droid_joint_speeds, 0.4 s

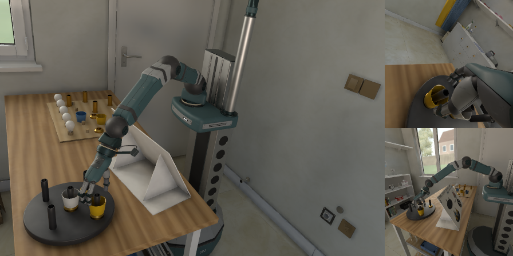R joints -34 59 62 22 0, 672 429 120, 0 0 -100, 83 56 0, 71, tips 16 4 125, 21 89 126, 4 90 126. Torso joints 614. Base. Camera 869 1206 796, -51 -74 -44, -85 50 14

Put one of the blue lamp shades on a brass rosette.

[0.23, -0.35, 0.48, -0.14, 0.00, 0.26, 0.000, 0.000, 0.000, 0.000, 0.000, 0.000, 0.000, 0.000, 0.000, 0.000, 0.000, 0.000, 0.000]
